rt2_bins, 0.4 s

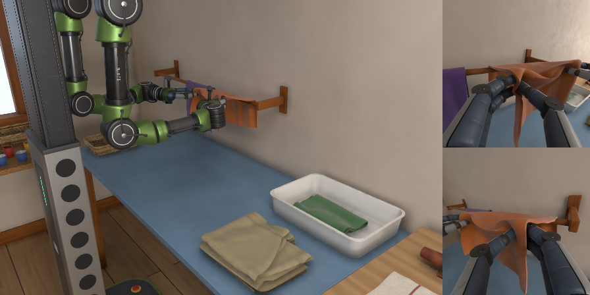R 530 -83 381, 84 54 -3, 54 -84 0, 0, tips 0 -6 146, 12 6 147, -12 5 147. L 531 105 373, 84 -54 -3, -54 -84 0, 0, tips 0 7 146, 12 -6 147, -12 -6 147. Base. Camera -387 -1349 811, 54 75 -38, 80 -60 -3

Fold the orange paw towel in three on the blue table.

0 108 128 176 130 125 119 255 128 128 128 128 128 128 128 128 128 108 128 178 126 126 136 255 128 128 128 128 128 128 128 128 128 128 128 128
